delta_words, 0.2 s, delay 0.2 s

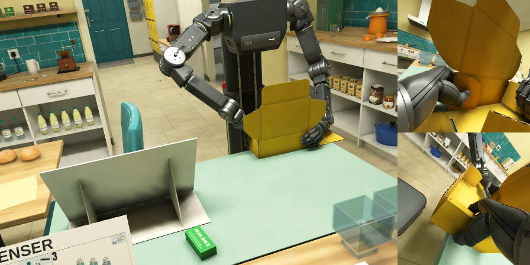R 166 609 1258, 0 100 0, 99 0 16, 38, tips 13 17 104, 18 64 105, 3 70 105, -11 69 102, -23 65 92. L 357 593 1221, -86 37 -36, -20 40 89, 0, tips 16 -38 100, 18 -53 105, 3 -48 103, -10 -46 101, -24 -50 92. Base. Camera 636, -4 39 92, 99 11 0

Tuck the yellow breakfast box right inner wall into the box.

R left 5 down 1 near 2 tipaway 0 close 23t500507499i500493500m500494499r500499500l500496500 L down 2 tipaway 0 close 1t496477486i499523489m501510495r500500500l500500500
